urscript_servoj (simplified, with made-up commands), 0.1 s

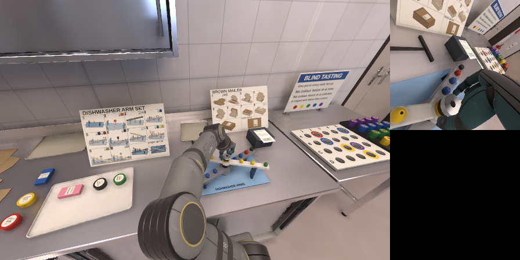R joints 100 -41 79 116 15 48 45, 439 -91 124, 0 0 -100, 39 -92 0, 27, tips 13 13 104, 12 68 105, 5 36 59. Torso joints 517. Base. Camera 24 143 619, 78 -16 -61, -20 -98 0
servoj([1.7378, -0.7088, 1.3848, 2.0249, 0.2633, 0.8375, 0.7893])
rq_move(171)
set_thumb([0.013, 0.013, 0.104])
set_index([0.012, 0.068, 0.105])
set_middle([0.005, 0.036, 0.059])
set_torso([0.517])
set_base([0.000, 0.000, 0.0000])

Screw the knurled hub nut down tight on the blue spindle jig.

servoj([1.3250, -0.3551, 1.0263, 2.1933, 0.1998, 0.5108, 0.1908])
rq_move(168)
set_thumb([0.013, 0.012, 0.104])
set_index([0.012, 0.066, 0.105])
set_middle([0.005, 0.037, 0.062])
